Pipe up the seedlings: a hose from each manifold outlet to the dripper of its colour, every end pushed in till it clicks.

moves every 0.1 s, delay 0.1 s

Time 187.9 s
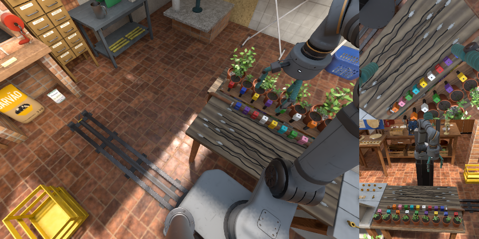C561 R592618344500600500422500563128e580539287 E539562

B500494515
B500497508
hold
hold
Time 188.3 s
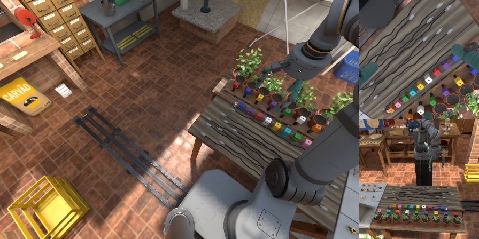C561 R592618344500600500422500563128e580539287 E539562

hold
R500502500
R500508500e500508500
R500515500e500516500
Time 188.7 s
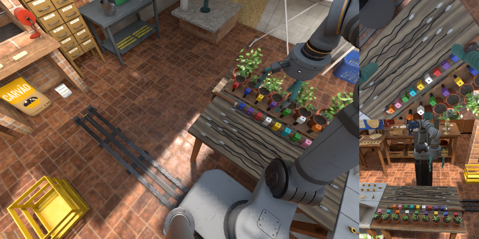C561 R592618344500600500422500563128e580539287 E539562

R500522500e500521500
R500526501e500521500
R500524500e500521500
R500521499e500521500
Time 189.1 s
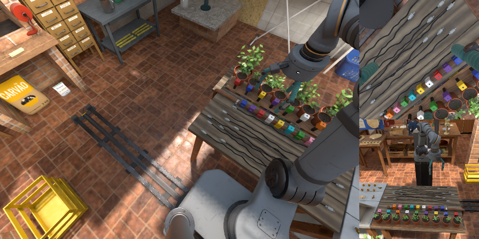C561 R592619344500600500422500563128e580539287 E539562

R500521500e500521500
R500521500e500521500
R500521500e500521500
R500518500e500521500
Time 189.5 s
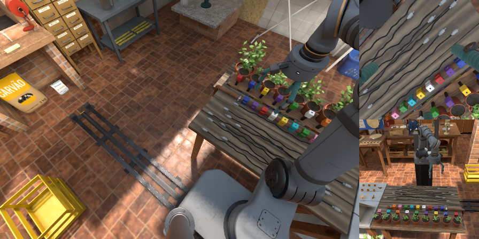C561 R592619344500600500422500563128e580539287 E539562

R500513500e500519499
Re500511499
hold
hold
